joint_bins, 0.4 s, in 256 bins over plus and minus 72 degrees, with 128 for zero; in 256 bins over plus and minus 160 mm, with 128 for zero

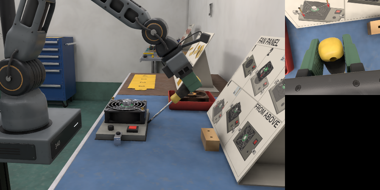R joints 2 15 109 5 19 -7, 588 -9 128, 60 1 -80, 2 -100 0, 33. Torso joints 398. Base. Camera 503 -768 288, -8 97 -25, 100 9 1

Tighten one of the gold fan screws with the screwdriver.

128 125 126 125 139 131 82 128 128 128 128
